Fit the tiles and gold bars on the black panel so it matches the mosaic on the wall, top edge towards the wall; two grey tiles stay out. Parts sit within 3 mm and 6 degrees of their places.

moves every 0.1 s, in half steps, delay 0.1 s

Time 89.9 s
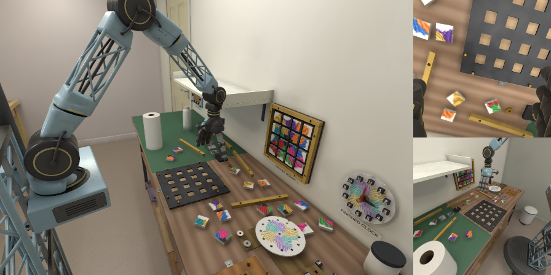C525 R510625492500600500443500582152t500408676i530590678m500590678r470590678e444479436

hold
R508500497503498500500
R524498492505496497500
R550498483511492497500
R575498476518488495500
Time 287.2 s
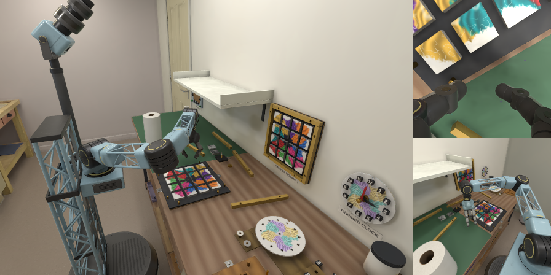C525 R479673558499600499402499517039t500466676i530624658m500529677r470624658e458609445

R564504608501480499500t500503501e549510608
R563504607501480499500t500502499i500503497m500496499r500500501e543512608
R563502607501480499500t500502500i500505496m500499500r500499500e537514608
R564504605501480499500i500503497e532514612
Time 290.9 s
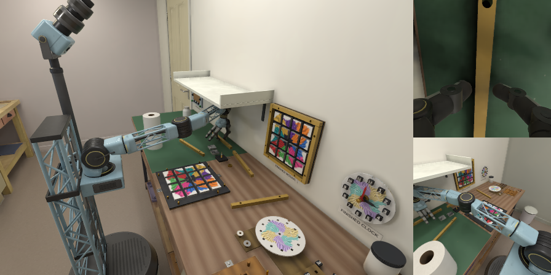C525 R534683650496600499409496459027t500474676i530625657m500524678r470625657e463625561

Rt500505500m500495500
Rt500505500m500495500
Rt500503499i500499501m500497499r500498501
Rt500506498i500494505m500492497r500494505
R500498500t500507497i500493506m500489495r500493506
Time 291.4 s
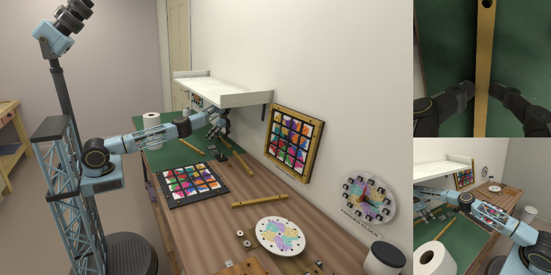C525 R534683650496600499409496459016t500479676i530625657m500518679r470624657e463625561

R500484500i500492506r500492506
R499468499t500508497i500492506m500489496r500492506
R491458489i500492506r500492506
R482458478i500492505r500492505e518480449
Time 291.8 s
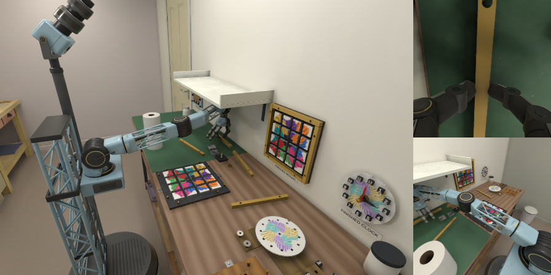C525 R534680650496600499409496459015t500480676i530616664m500518678r470615664e463623562

R472468462i500492505r500492505e532484419
R460482451i500492505r500492505e537488399
R451492443i500492505r500492505e535490392
R445496435i500492505r500492505e529492386
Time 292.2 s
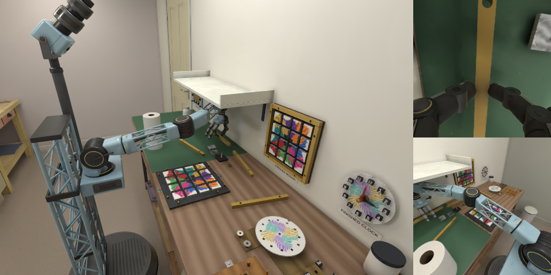C525 R528674643497600499409497459015t500480676i530606670m500518678r470606670e469619546

R442498427i500491504r500492504e525494385
R437498417e519492380
R434498406500500503500e514494373
R433498397i500498501r500498501e509496373
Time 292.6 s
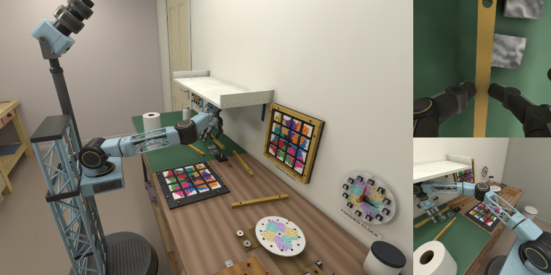C525 R516674628498600499409498459015t500480676i530596675m500518678r470597675e474617522

R439498392e502496375
R447500391e495498380
R456500391e489498386
R468500388e484500389
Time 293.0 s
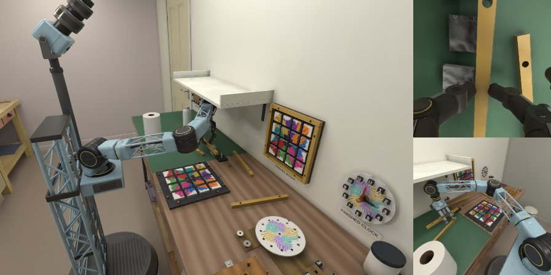C525 R502674603498600500409498459015t500480676i530594676m500518678r470595676e474616489

R478498386e480502393
R489500386e476502398
R498500385e470500398
R510500383e466506397
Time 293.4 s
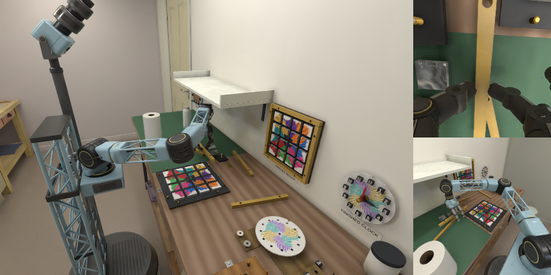C525 R498674582497600499409497459015t500480676i530594676m500518678r470595676e470616471

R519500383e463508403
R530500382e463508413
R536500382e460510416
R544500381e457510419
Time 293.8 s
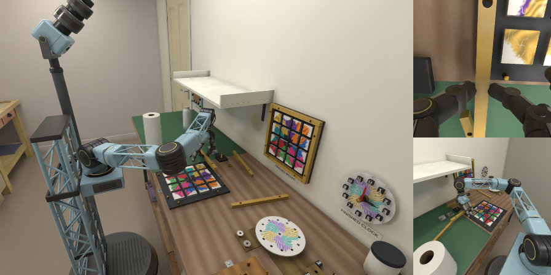C525 R501674558497600499409497459015t500480676i530594676m500518678r470595676e463617450

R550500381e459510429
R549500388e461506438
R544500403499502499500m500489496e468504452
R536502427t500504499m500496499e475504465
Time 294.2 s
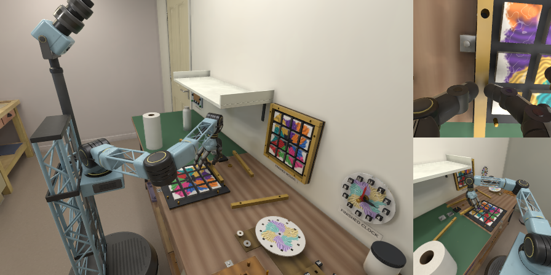C525 R511674533496600500409496459002t500485674i530594676m500510675r470595676e454620435

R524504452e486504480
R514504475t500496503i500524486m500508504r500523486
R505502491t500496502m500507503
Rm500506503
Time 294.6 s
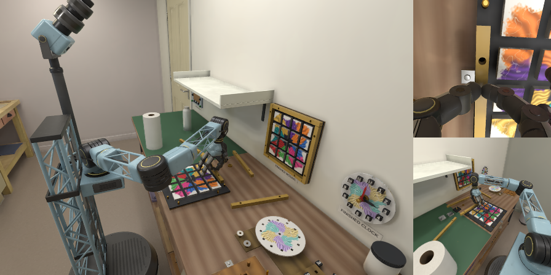C525 R517674521496600500409496459000t500486674i530598674m500509675r470599674e450621429

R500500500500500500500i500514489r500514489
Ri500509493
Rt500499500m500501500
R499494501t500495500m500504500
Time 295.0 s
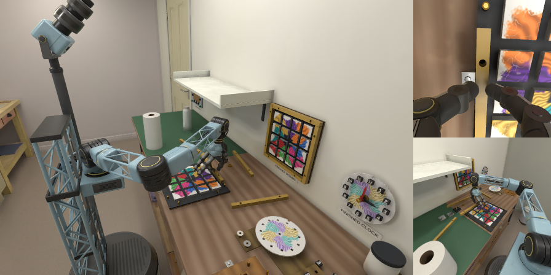C525 R517674521496600499409496460008t500483675i530623659m500515678r470622659e450621429

R499486501t500492500m500508500
R496482507t500489500m500511500
R491484516501500501500
R483490534504498501500m500505500e509504511
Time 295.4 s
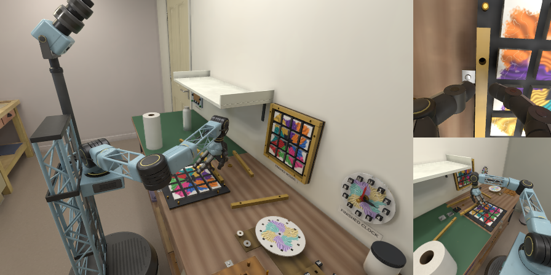C525 R516672521496600499409496460021t500477676i530625657m500521678r470625657e450619430

R476494551506498503500e514510515
R473498557506498503500e517508520
R473500557506498503500e515508519
R480500544506498503500
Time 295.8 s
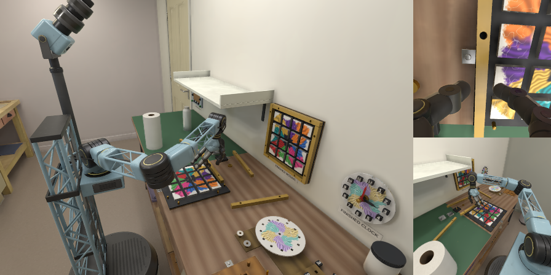C525 R512671530495600503409497458031t500471676i530625657m500526678r470625657e453620433

R487500526
R495500512
R497500503501500501500
hold
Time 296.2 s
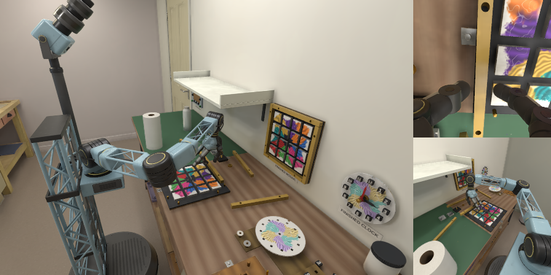C525 R509671537494600505409497458032t500471676i530625657m500526678r470625657e455620435

hold
R500508500
R501516501
R500522500
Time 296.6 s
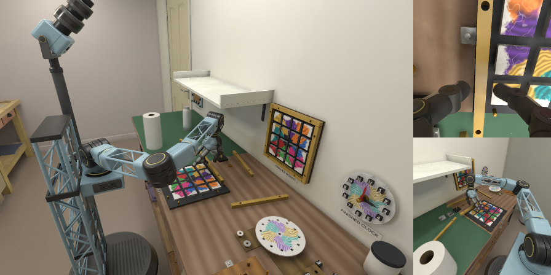C525 R509671537494600505409496458032t500471676i530625657m500526678r470625657e455621435

R500522500
R500518500
R500512500
hold
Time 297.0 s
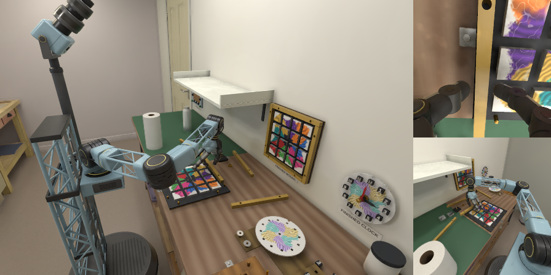C525 R509676537493600505409496458032t500471676i530625657m500526678r470625657e455623435

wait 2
Rt500503500m500496500
Rt500506500m500493500
Rt500510500m500490500
Rt500509500m500495500
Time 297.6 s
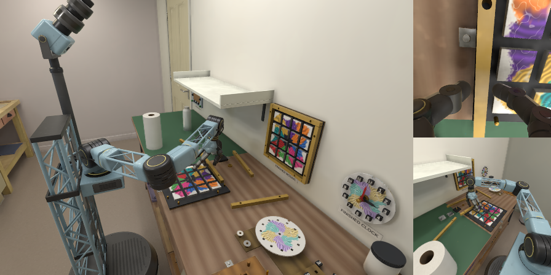C525 R509676537493600505409496458027t500473676i530625657m500523678r470625657e455623435

Rt500504500m500495500
Rt500500499m500497499
Rt500502499i500498502m500491497r500497503
Rt500505498i500494505m500488495r500493506
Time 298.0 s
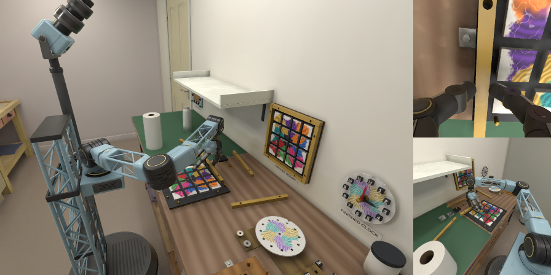C525 R509676537493600505409496458017t500479676i530625657m500519679r470625657e455623435

Rt500507497i500491508m500488495
Rt500508498i500492507r500492506
R500496500499502499500t500508497i500492506r500492506e501504501
R501490501497502497500i500492506r500492506
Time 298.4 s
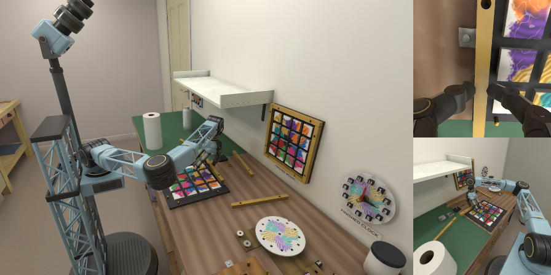C525 R509677537493600505409496458015t500479675i530618663m500516678r470618663e455623435

R502486504493502496500i500494504r500492505
R502482504490502496500i500498501r500492505
R500484503491500498500m500489496r500492505
R501488501494500497500i500502499r500492505
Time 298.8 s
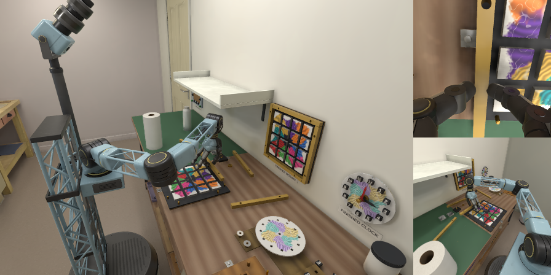C525 R509674537496600501409497459014t500479675i530606672m500517678r470608670e455620437

Rr500492504
R500498500
hold
Rr500496502
